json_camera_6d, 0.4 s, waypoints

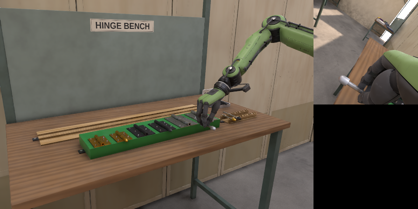R 187 71 953, -19 97 15, -83 -7 -56, 3, tips 15 38 125, 24 56 126, 6 56 125, -10 43 56. Base. Camera 431, 2 -96 -29
{"arm": {"position": [0.187, 0.071, 0.953], "rotation": [0.534, 0.229, -0.814, -0.825, -0.070, -0.561], "gripper": 0.003, "thumb": [0.015, 0.038, 0.125], "index": [0.024, 0.056, 0.126], "middle": [0.006, 0.056, 0.125], "ring": [-0.010, 0.043, 0.056]}, "base": [0.000, 0.000, 0.000]}

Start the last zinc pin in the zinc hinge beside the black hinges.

{"arm": {"position": [0.188, 0.075, 0.957], "rotation": [0.540, 0.226, -0.811, -0.829, -0.024, -0.558], "gripper": 0.000, "thumb": [0.016, 0.050, 0.121], "index": [0.023, 0.050, 0.123], "middle": [0.005, 0.050, 0.122], "ring": [-0.010, 0.042, 0.056]}, "base": [0.000, 0.000, 0.000]}
